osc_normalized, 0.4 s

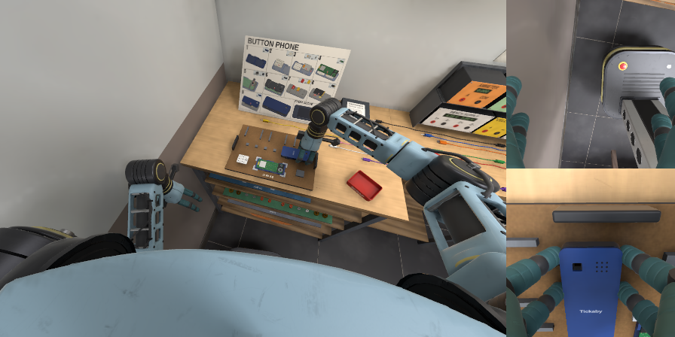R 532 -149 876, 0 3 -100, -99 15 1, 44, tips 18 -30 130, 19 30 131, -19 30 131, -19 -30 131. L 289 293 853, 0 0 -100, 0 -100 0, 112, tips 19 66 131, 19 -66 131, -19 -66 131, -19 66 131. Base. Camera 119 8 1440, 50 6 -86, 12 -99 0

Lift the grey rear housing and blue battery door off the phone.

[0.000, 0.000, 0.000, 0.000, 0.000, 0.000, 0.03, -0.001, -0.081, 0.013, -0.003, 0.115, 0.021, -0.003, 0.114, 0.026, -0.003, -0.107, 0.025, 0.000, 0.000, 0.000, 0.000, 0.000, 0.000, -1.00, 0.000, 0.000, 0.000, 0.000, 0.000, 0.000, 0.000, 0.000, 0.000, 0.000, 0.000, 0.000, 0.000, 0.000, 0.000]
